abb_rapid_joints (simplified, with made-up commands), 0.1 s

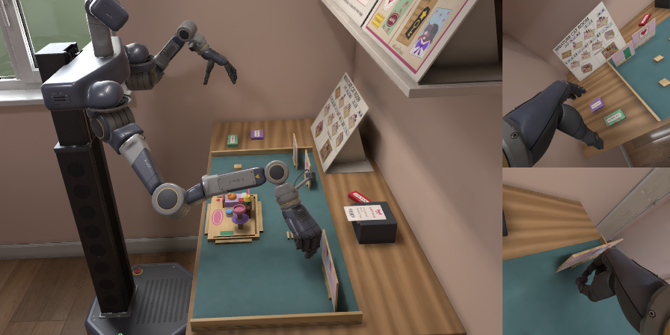R joints 42 58 -52 59 12 -79 57, 625 -453 866, 0 0 -100, 57 -82 0, 3, tips 15 33 124, 16 59 126, 6 44 66, -10 41 59, -21 41 53. L joints 91 77 -48 119 83 -98 19, 367 367 1091, 0 0 -100, -100 0 0, 96, tips 15 12 123, 21 -106 124, 4 -106 125, -13 -107 122, -28 -104 102. Torso joints 559. Base. Camera 479 -1437 1697, 0 87 -49, 100 -2 -4
T_ROB_R: MoveAbsJ [42.0,57.8,-51.9,58.7,11.8,-78.8,56.8], v10, fine, tool0;
T_ROB_R: g_MoveTo 3.2;
T_ROB_R: Set_thumb [15.2,33.0,123.9];
T_ROB_R: Set_index [15.7,58.5,125.7];
T_ROB_R: Set_middle [6.5,43.8,66.4];
T_ROB_R: Set_ring [-10.2,41.3,59.0];
T_ROB_R: Set_little [-21.4,41.0,53.4];
T_ROB_L: MoveAbsJ [91.0,76.7,-48.4,118.9,83.1,-98.2,19.3], v10, fine, tool0;
T_ROB_L: g_MoveTo 96.0;
T_ROB_L: Set_thumb [15.1,12.0,123.1];
T_ROB_L: Set_index [21.1,-105.7,124.2];
T_ROB_L: Set_middle [4.0,-106.2,125.3];
T_ROB_L: Set_ring [-12.5,-106.9,121.5];
T_ROB_L: Set_little [-28.1,-104.4,102.2];
Set_torso [559.3];
Set_base [0.0,0.0,0.0];

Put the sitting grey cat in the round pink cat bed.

T_ROB_R: MoveAbsJ [43.0,57.1,-52.1,60.8,12.3,-78.8,54.9], v100, fine, tool0;
T_ROB_R: g_MoveTo 0.0;
T_ROB_R: Set_thumb [15.9,39.1,122.3];
T_ROB_R: Set_index [16.6,52.2,123.8];
T_ROB_R: Set_middle [6.4,43.7,66.1];
T_ROB_R: Set_ring [-10.4,41.5,58.8];
T_ROB_R: Set_little [-20.9,41.0,53.2];
Set_base [-0.1,0.1,0.0];
